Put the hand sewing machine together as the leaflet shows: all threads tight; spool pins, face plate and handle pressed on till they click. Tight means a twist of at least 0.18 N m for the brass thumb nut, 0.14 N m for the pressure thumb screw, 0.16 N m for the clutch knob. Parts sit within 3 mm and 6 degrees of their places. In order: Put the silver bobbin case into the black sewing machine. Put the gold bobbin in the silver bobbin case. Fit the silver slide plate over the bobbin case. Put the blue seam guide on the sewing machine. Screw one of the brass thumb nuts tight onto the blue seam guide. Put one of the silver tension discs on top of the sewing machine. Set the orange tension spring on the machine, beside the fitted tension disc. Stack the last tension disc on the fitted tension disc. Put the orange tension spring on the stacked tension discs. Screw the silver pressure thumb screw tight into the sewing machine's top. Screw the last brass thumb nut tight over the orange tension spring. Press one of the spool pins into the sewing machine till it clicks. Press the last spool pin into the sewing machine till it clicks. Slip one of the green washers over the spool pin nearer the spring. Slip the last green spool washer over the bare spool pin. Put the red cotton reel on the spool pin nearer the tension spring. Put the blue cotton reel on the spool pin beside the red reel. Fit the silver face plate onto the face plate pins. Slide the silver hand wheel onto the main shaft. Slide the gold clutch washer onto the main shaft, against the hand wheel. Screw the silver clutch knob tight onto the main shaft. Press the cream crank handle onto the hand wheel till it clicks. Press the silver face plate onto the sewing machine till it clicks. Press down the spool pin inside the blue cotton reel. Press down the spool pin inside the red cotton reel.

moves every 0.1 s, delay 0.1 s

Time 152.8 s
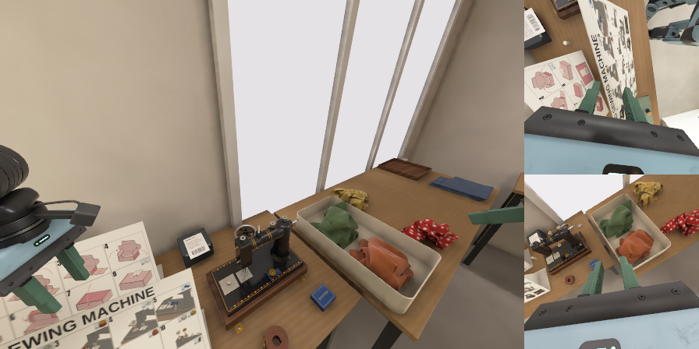C526 R605555314485573566597500522030e648553220 L416578289504600498507498400041e356548239

L456510456499485501500
L456513457499486501500
L457515458499486501500e512520426
L457518458499486501500e521505422
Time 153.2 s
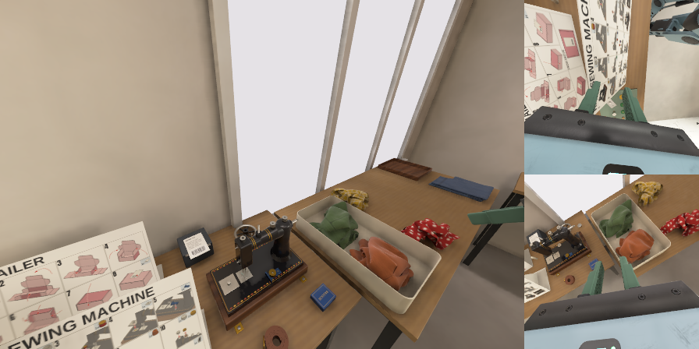C526 R605555314485573566597500522030e648553220 L397583270504600498529497404041e357559206

L457520458499487501500e530488420
L458522459499487502500e536475427
L458524461500487502500e538475441
L458525463500487502500e535489454
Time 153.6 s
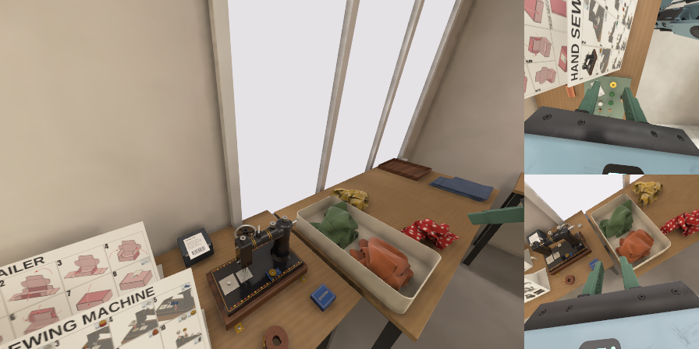C526 R605555314485573566597500522030e648553220 L378592252503600498548497412041e372551175

L459528463500488502500e530502466
L459530464500488501500e526508474
L461530467500489501500e520509481
L471525475500492501500
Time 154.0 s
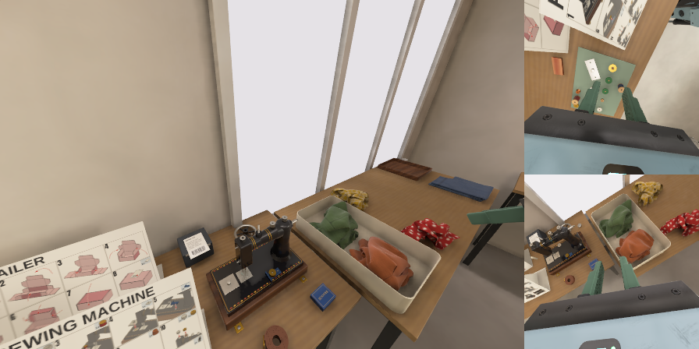C526 R605555314485573566597500522030e648553220 L362603238502600499562498421041e381552164

L481517484500495501500
L485513489500496501500e502474499
L485512489500496501500e500460503
L484513488500496500500e500474503
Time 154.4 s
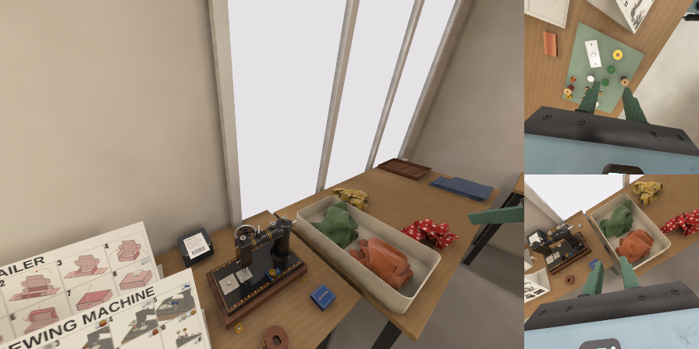C526 R605555314485573566597500522030e648553220 L351613229501600499570498428041e385545161

L476521482500494500500
L466530475500491501500
L461536472501491501500e492501507
L460538472501491501500e484489516
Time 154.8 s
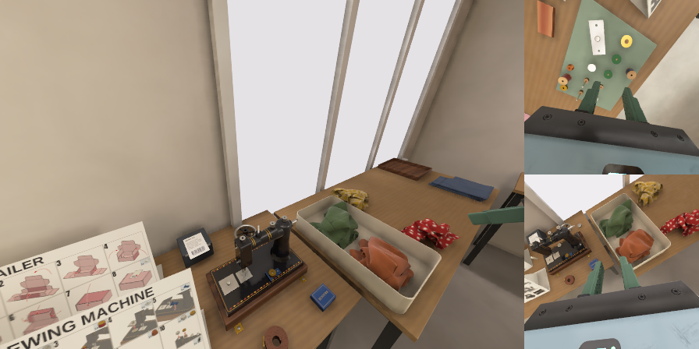C526 R605555314485573566597500522030e648553220 L338624220501600499577498436041e383544163

L461538472500491501500e482498517
L461539473500492501500
L462540475500492501500
L463541477500492501500
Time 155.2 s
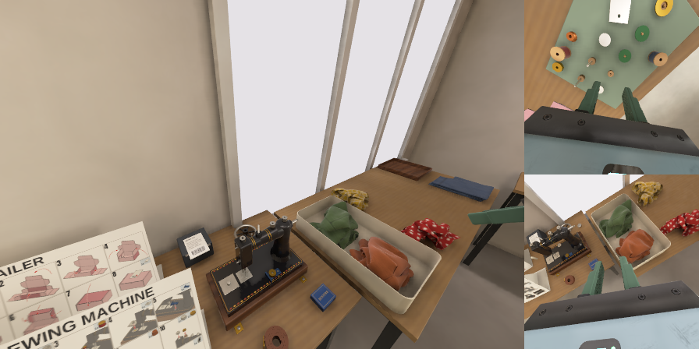C526 R605555314485573566597500522030e647553220 L321641207501600500585499447041e375550170

L472535484500494501500
L482527491500496501500
L491515496
L497505499500499500500
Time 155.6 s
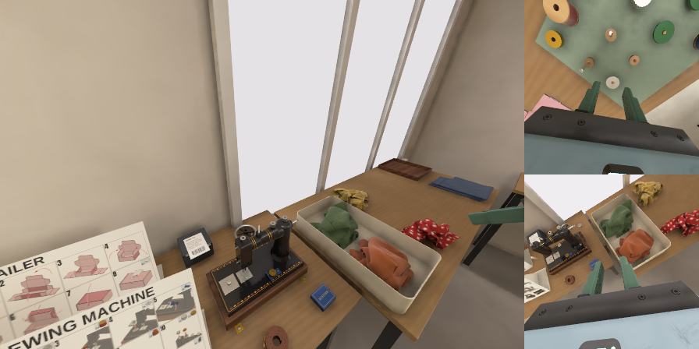C526 R605555314485573566597500522030e648553220 L310655201500600500589500454041e371559176

hold
hold
hold
hold
L504506500e503505497
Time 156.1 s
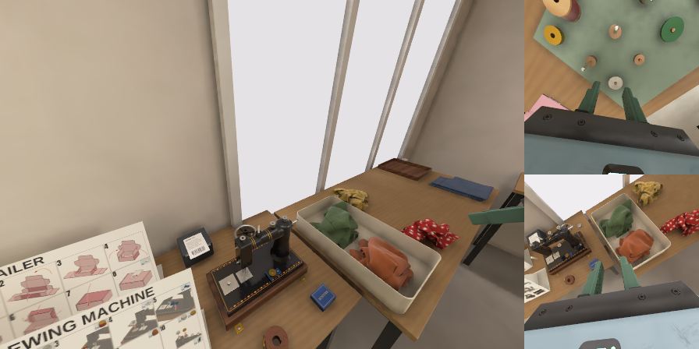C526 R605555314485573566597500522030e648553220 L310655201500600500589500454041e371560176

L507511500
L505513500
L501512500
L500508500
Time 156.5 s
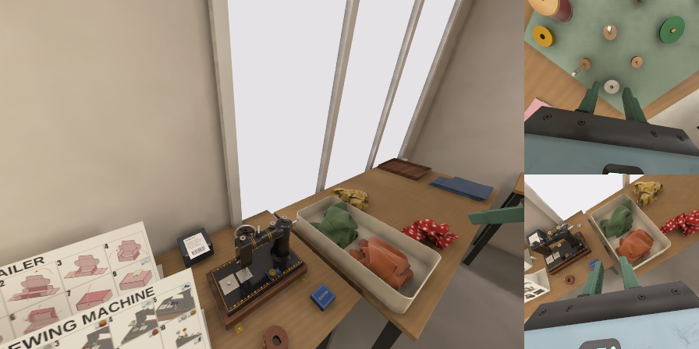C526 R605555314485573566597500522030e648553220 L312660201500600500589500454041e371563176

L500504500
hold
L500500500
L500500500500500500483
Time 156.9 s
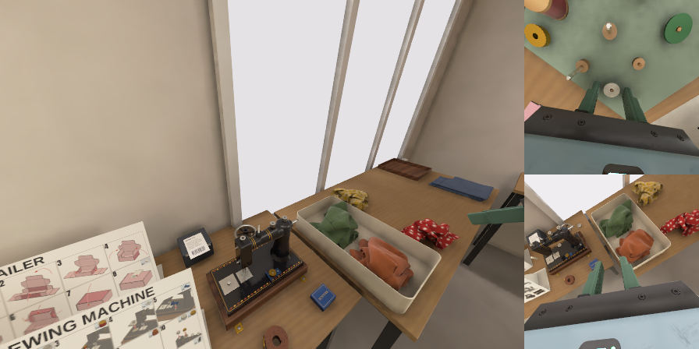C526 R605555314485573566597500522030e648553220 L312661201500600500589500454041e371564176

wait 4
L500500500500500500495
hold
hold
L501490501
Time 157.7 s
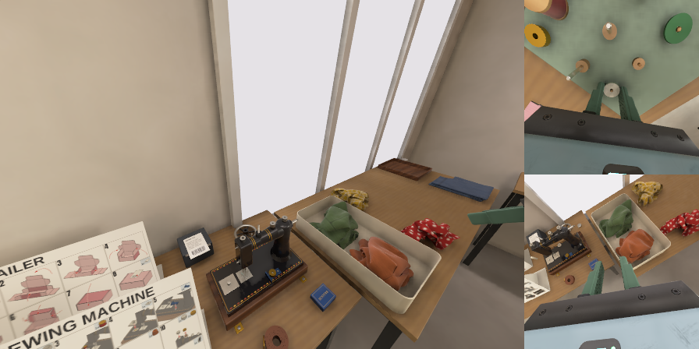C526 R605555314485573566597500522030e648553220 L312661201500600500589500454027e371564176

L503479503500501500500
L510472507500503500500
L518468513500505500500e510474486
L527463520500507500500e513471485
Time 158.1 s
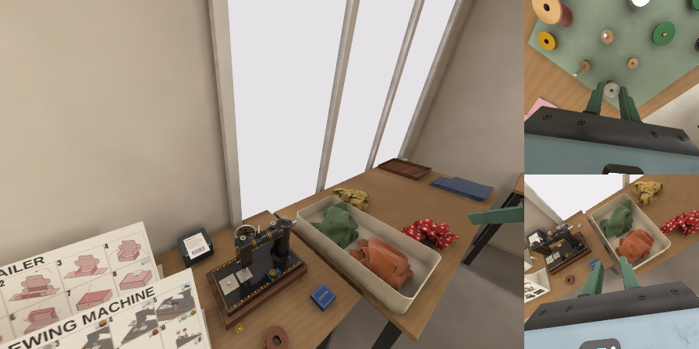C526 R605555314485573566597500522030e648553220 L315652203500600500588500452027e374554172

L533459525500508500500e513465487
L536458527500509500500e510456495
L538460529501509499500e510459498
L539462530500509499500e511469498
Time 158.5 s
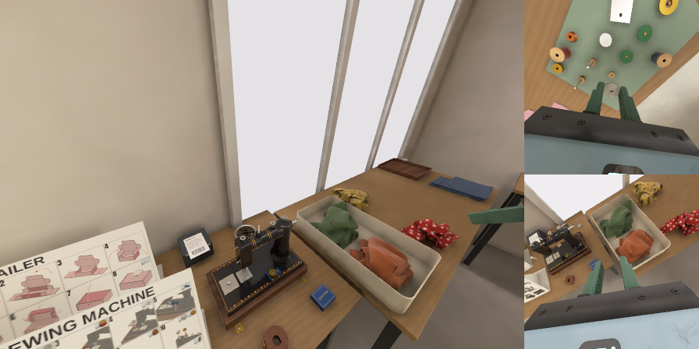C526 R605555314485573566598500522030e648553220 L330634214499600500581501441027e379536169

L538463531500510499500e511476497
L538463532500511499500e509480499
L539464533500511499500
L539465534501512499500
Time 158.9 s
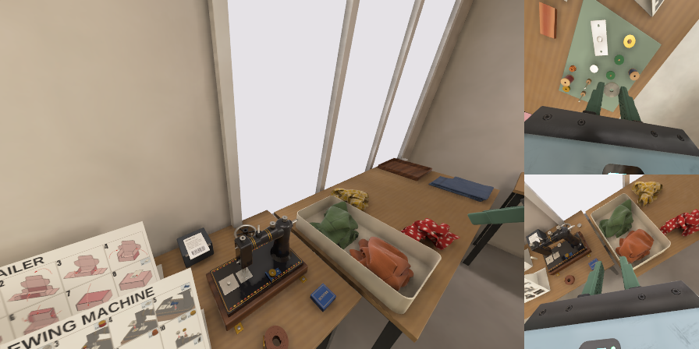C526 R605555314485573566598500522030e648553220 L347617227499600499570500429027e383526168

L539467534501513499500e500496501
L539468535500514499500e494500505
L539468536500514499500e489497512
L540470537500515499500e485496519
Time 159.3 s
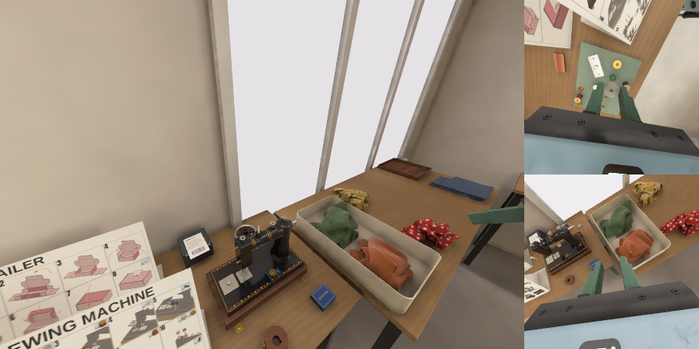C526 R605555314485573566597500522030e647553220 L362604240499600500557500418027e383525170

L540471539500516499500e480498524
L540473540500516499500e474501532
L540475540500516499500
L541477541500517499500
